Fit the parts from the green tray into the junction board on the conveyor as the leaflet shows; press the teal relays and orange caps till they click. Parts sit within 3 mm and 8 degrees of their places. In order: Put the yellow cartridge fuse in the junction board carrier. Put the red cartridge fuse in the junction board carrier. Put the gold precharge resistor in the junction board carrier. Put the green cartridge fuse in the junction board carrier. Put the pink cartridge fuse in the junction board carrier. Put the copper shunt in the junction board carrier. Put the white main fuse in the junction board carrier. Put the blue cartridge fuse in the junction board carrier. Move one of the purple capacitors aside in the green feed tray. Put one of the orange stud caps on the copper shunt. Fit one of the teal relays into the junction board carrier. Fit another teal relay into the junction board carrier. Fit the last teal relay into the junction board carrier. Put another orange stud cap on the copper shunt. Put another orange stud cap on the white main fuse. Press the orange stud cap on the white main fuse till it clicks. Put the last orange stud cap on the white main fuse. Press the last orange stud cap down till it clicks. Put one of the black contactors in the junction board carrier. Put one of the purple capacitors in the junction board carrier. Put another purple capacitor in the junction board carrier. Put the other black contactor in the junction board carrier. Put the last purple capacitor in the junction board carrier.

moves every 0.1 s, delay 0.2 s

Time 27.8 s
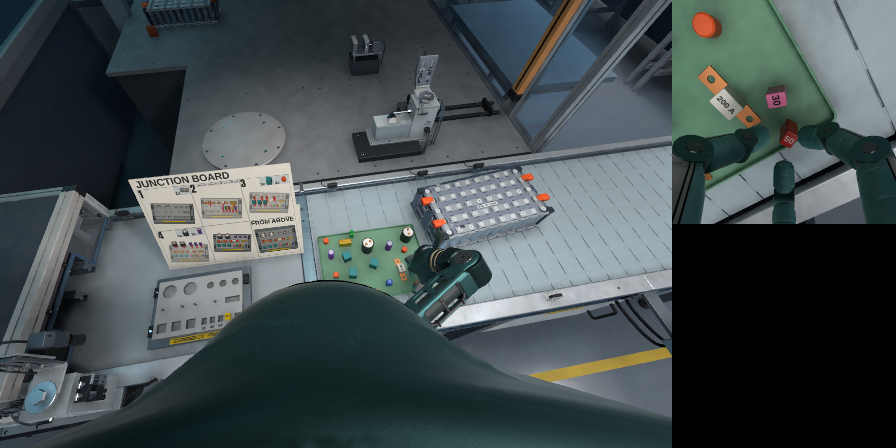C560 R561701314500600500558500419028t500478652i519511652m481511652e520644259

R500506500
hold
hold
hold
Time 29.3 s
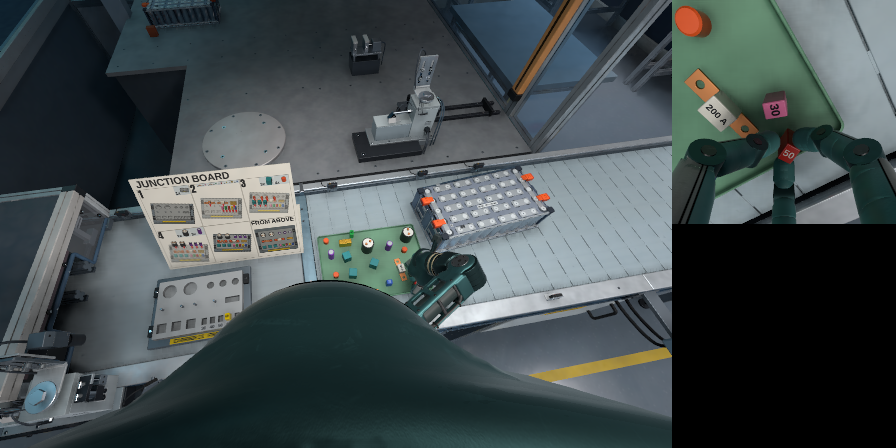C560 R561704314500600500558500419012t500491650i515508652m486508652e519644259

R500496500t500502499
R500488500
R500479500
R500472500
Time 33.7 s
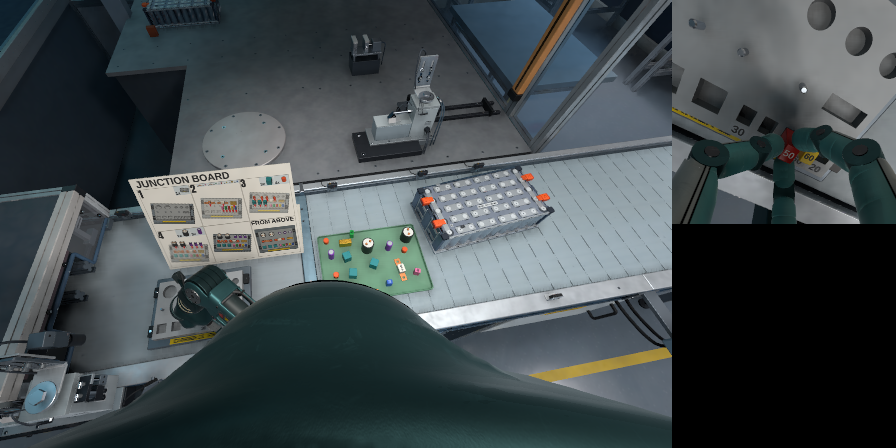C560 R420697288501600500598499517011t500491650i515508653m486508652e489647252

R500503500i487494493m514495493
R500504500i487494493m514495493
R500505500i487494493m514495493
R500505500i487494493m514495493
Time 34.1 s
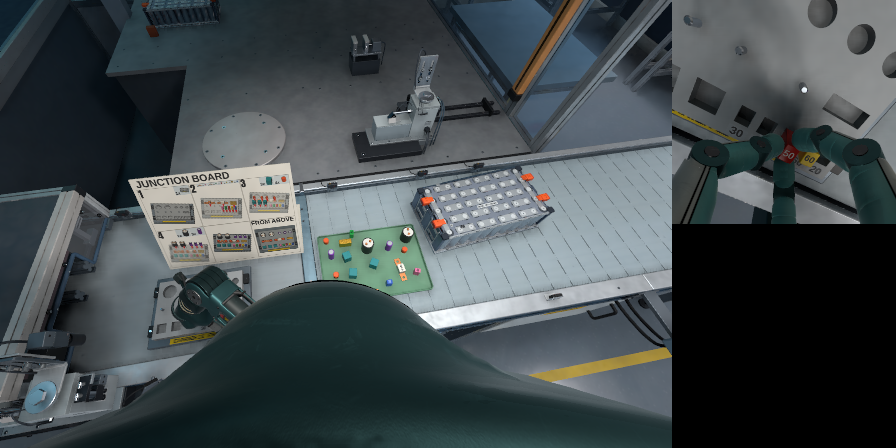C560 R420698288501600500598499517011t500491650i514508652m486508652e489647251

R500504500i487494494m514495493
R500503500i487494494m514495493
Ri487494494m514495493
Ri487494493m514495493
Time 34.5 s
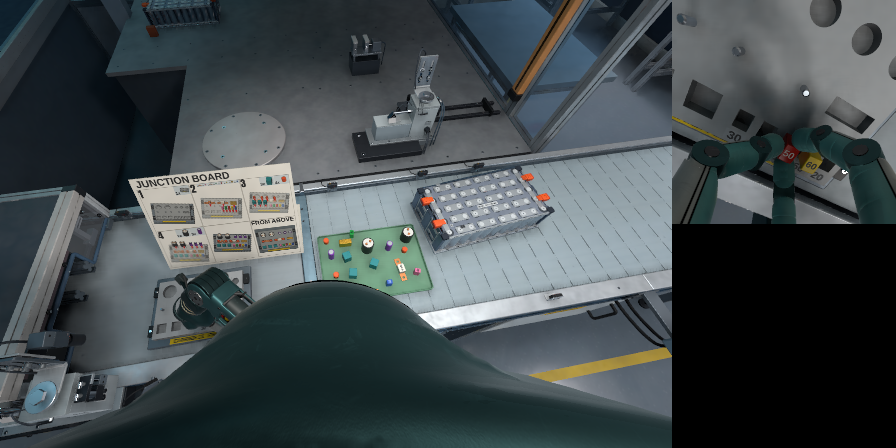C560 R420700288501600500598499517011t500491650i514508652m486508652e489647251

Ri487494493m514495493
Ri487494493m514495493
Rt500501500i493497497m507497497
Rt500499500i500500501m501500500
Ri501500500m499500500
R500501500500499499500t500498500i501501500m499501500
Rt500497500i501501499m498501499
R500500500500500500500t500497500i502501500m498501500
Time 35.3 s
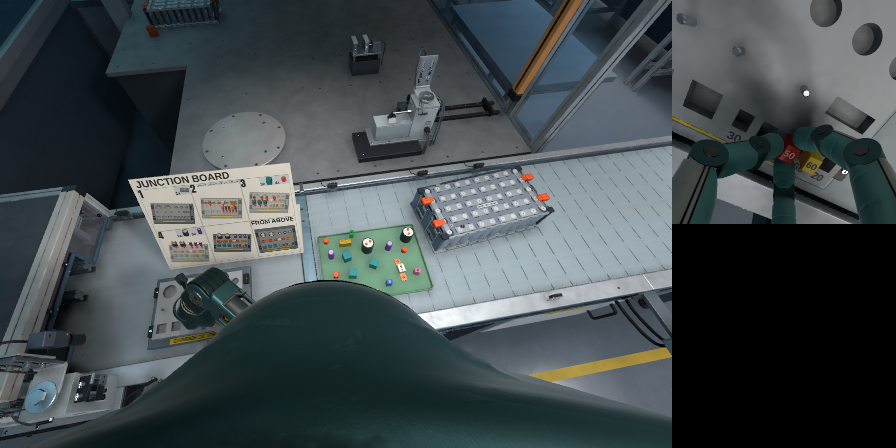C560 R420700288501600500598499518014t500490650i516509653m485509653e489647252

R500497500t500491501i506503500m495503500
R500493500t500491502
R500489500500501500500t500492502i502501500m497501500
R500486500
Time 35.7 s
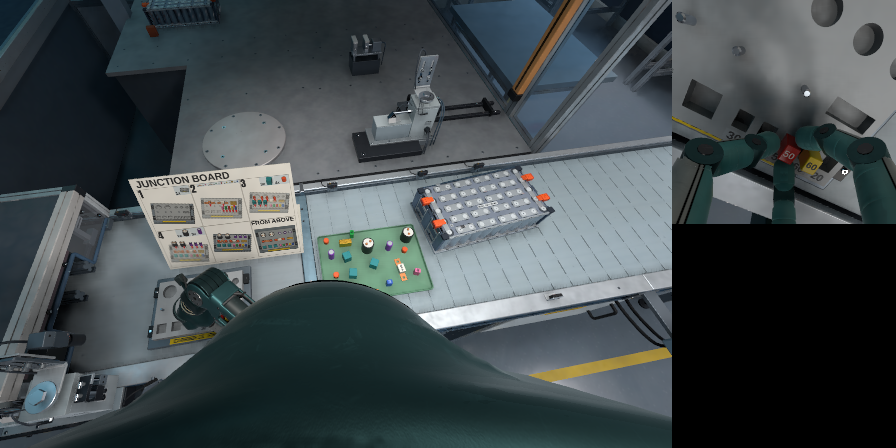C560 R420699288501600500598499518026t500482651i520512653m481511653e489647252

R500487500
R500490500
R500493500t500499500
hold
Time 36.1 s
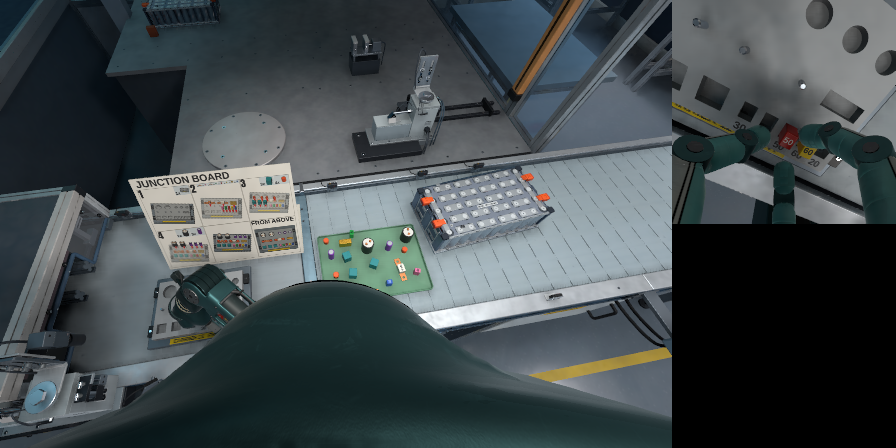C560 R420693288501600500599499517029t500478652i520512653m480512653e489647252

hold
hold
R507498505t500501500i498499499m502499499
R514497510t500505498i493496497m507496497
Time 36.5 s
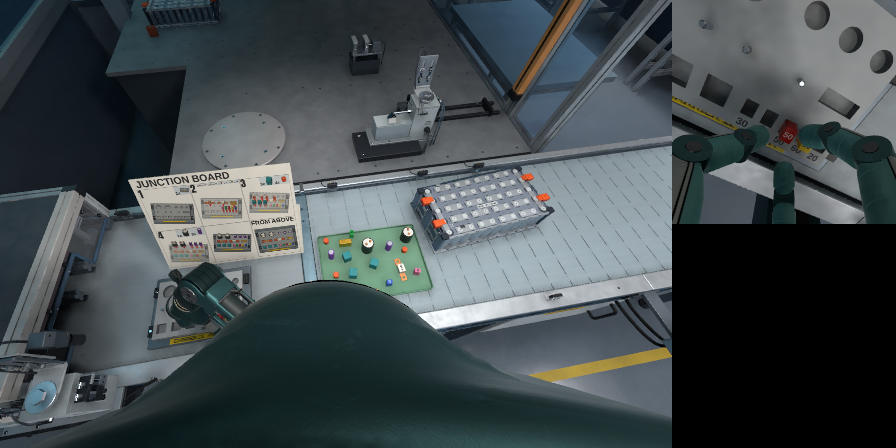C560 R420693288501600500599499517030t500477652i520512653m480512653e488647252

R522498515t500501500i499499500m501499500
R528499519t500503499i496498499m504498499
R534499524t500499501i502501501m498501501
R539500528500501500500t500501500i498499500m502499500
